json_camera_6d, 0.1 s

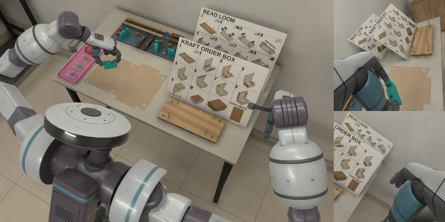R 374 24 1075, 4 53 85, 47 -76 45, 119, tips 21 -14 152, 30 130 154, 6 130 155. L -264 -229 1407, 4 53 85, -98 19 -8, 34, tips 22 -21 153, 21 -95 154, 9 -56 79. Base. Camera 2068, -5 -53 -85
{"right": {"position": [0.374, 0.024, 1.075], "rotation": [-0.883, -0.380, 0.276, 0.469, -0.760, 0.450], "gripper": 0.119, "thumb": [0.021, -0.014, 0.152], "index": [0.030, 0.130, 0.154], "middle": [0.006, 0.130, 0.155]}, "left": {"position": [-0.264, -0.229, 1.407], "rotation": [0.204, 0.826, -0.526, -0.978, 0.193, -0.077], "gripper": 0.034, "thumb": [0.022, -0.021, 0.153], "index": [0.021, -0.095, 0.154], "middle": [0.009, -0.056, 0.079]}, "base": [0.000, 0.000, 0.000]}

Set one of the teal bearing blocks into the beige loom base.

{"right": {"position": [0.374, 0.024, 1.074], "rotation": [-0.883, -0.381, 0.276, 0.469, -0.761, 0.449], "gripper": 0.119, "thumb": [0.021, -0.014, 0.152], "index": [0.030, 0.130, 0.154], "middle": [0.006, 0.130, 0.155]}, "left": {"position": [-0.261, -0.229, 1.404], "rotation": [0.205, 0.825, -0.526, -0.978, 0.194, -0.076], "gripper": 0.019, "thumb": [0.023, -0.040, 0.150], "index": [0.023, -0.076, 0.151], "middle": [0.009, -0.055, 0.080]}, "base": [0.000, 0.000, 0.000]}
